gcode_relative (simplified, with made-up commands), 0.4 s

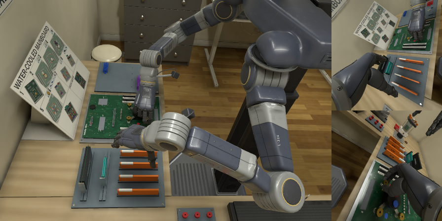R 373 36 42, -1 0 -100, 15 99 0, 9, tips 15 37 124, 24 62 125, 6 61 125, -10 40 64, -21 39 58. L 413 309 192, 0 0 -100, -71 70 0, 96, tips 15 12 123, 21 -106 124, 4 -106 125, -13 -107 122, -28 -104 102. Base. Camera 424 746 825, -12 -69 -72, -99 6 10

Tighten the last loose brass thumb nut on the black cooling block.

T1 G91 G1 X-0.7 Y0.0 Z-0.4 A0.3 B-0.2 C-13.2 S0.0
T1 M100 (thumb) 1.0 4.8 -1.7
T1 M100 (index) -0.5 -2.4 -0.6
T1 M100 (middle) -0.2 -3.3 -1.5
T1 M100 (ring) 0.1 -0.1 -4.5
T1 M100 (little) 0.2 -0.1 -2.7
